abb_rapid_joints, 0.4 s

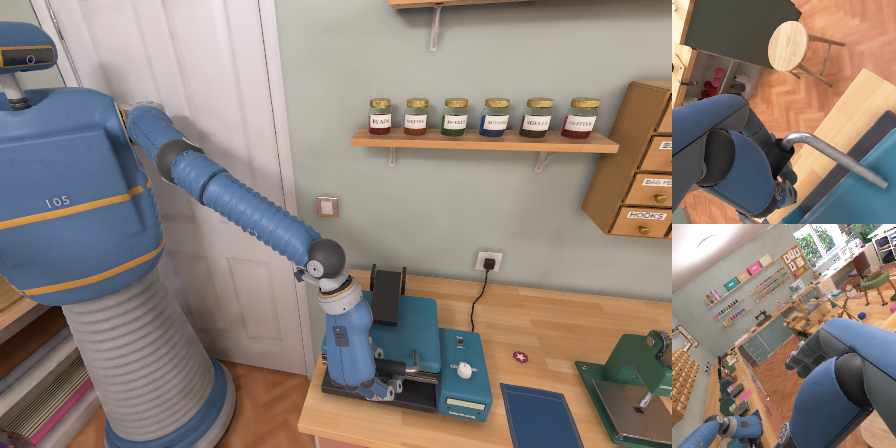R joints 135 51 50 108 -33 -11 40, 713 -89 682, -1 91 -42, 100 2 1, 154, tips 26 -17 196, 37 167 199, 7 168 200, -22 168 194. L joints 91 0 -51 36 -116 43 85, 920 559 189, 6 64 -77, -62 63 47, 0, tips 26 -63 198, 37 -85 200, 7 -85 199, -22 -91 194. Torso joints 504. Camera 1284 240 853, -74 45 -50, 54 84 -4
T_ROB_R: MoveAbsJ [135.1,51.4,49.8,108.3,-33.1,-10.7,39.8], vmax, fine, tool0;
T_ROB_R: g_MoveTo 153.6;
T_ROB_R: Set_thumb [26.3,-17.3,196.4];
T_ROB_R: Set_index [37.1,167.0,198.5];
T_ROB_R: Set_middle [7.0,167.8,199.6];
T_ROB_R: Set_ring [-22.1,168.4,193.7];
T_ROB_L: MoveAbsJ [90.8,0.0,-50.6,36.2,-116.0,42.5,84.6], vmax, fine, tool0;
T_ROB_L: g_MoveTo 0.0;
T_ROB_L: Set_thumb [26.5,-62.6,198.3];
T_ROB_L: Set_index [36.6,-84.7,200.3];
T_ROB_L: Set_middle [7.0,-85.2,199.5];
T_ROB_L: Set_ring [-21.9,-91.2,194.2];
Set_torso [504.3];

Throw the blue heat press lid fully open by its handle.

T_ROB_R: MoveAbsJ [135.6,51.5,49.5,108.6,-33.1,-10.6,40.0], vmax, fine, tool0;
T_ROB_L: MoveAbsJ [96.5,-1.9,-50.1,43.1,-116.6,43.7,81.2], vmax, fine, tool0;
T_ROB_L: Set_thumb [30.5,-98.0,183.2];
T_ROB_L: Set_index [36.1,-61.0,191.2];
T_ROB_L: Set_middle [8.0,-75.7,194.3];
T_ROB_L: Set_ring [-22.0,-85.9,191.9];
Set_torso [503.4];
